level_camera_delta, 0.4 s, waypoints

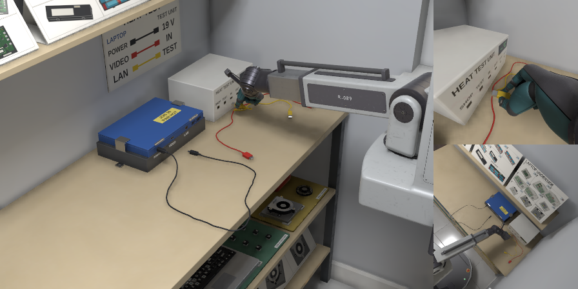R 60 1015 2004, -43 87 27, 53 0 85, 0, tips 15 38 121, 16 62 122, 7 32 71, -8 28 65, -17 31 57. Base. Camera 1074, -1 51 86, 100 2 0

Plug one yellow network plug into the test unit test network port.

R496500502500503500500t505531482i507466485m500501499r500500498l501500501 B500500500
